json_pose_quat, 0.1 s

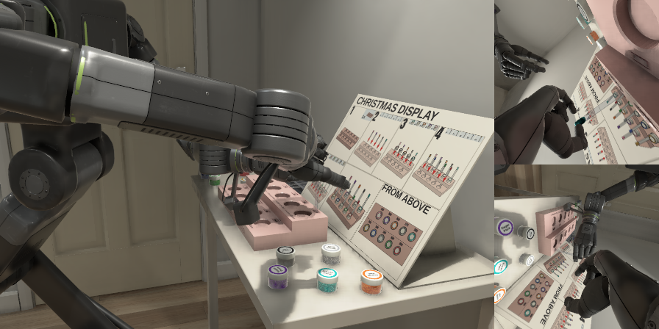R 532 -217 178, 71 50 -49, -58 82 0, 27, tips 15 18 124, 15 76 125, 6 43 74, -10 40 66, -22 39 60. L 529 -36 149, 93 36 3, -35 93 -5, 12, tips 18 -28 107, 18 -65 108, 7 -44 68, -10 -41 60, -22 -40 54. Base. Camera 488 -840 367, -13 96 -26, 99 13 0
{"right": {"position": [0.532, -0.217, 0.178], "rotation": [0.479, -0.261, 0.824, 0.154], "gripper": 0.027, "thumb": [0.015, 0.018, 0.124], "index": [0.015, 0.076, 0.125], "middle": [0.006, 0.043, 0.074], "ring": [-0.010, 0.040, 0.066], "little": [-0.022, 0.039, 0.060]}, "left": {"position": [0.529, -0.036, 0.149], "rotation": [0.710, -0.142, 0.681, 0.113], "gripper": 0.012, "thumb": [0.018, -0.028, 0.107], "index": [0.018, -0.065, 0.108], "middle": [0.007, -0.044, 0.068], "ring": [-0.010, -0.041, 0.060], "little": [-0.022, -0.040, 0.054]}, "base": [0.000, 0.000, 0.000]}

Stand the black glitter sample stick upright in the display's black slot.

{"right": {"thumb": [0.015, 0.017, 0.124], "index": [0.015, 0.077, 0.125], "middle": [0.007, 0.044, 0.074], "little": [-0.021, 0.039, 0.060]}, "left": {"position": [0.528, -0.036, 0.149], "gripper": 0.013, "thumb": [0.018, -0.028, 0.106], "index": [0.018, -0.066, 0.108], "middle": [0.007, -0.044, 0.073], "ring": [-0.010, -0.040, 0.064], "little": [-0.021, -0.039, 0.057]}}
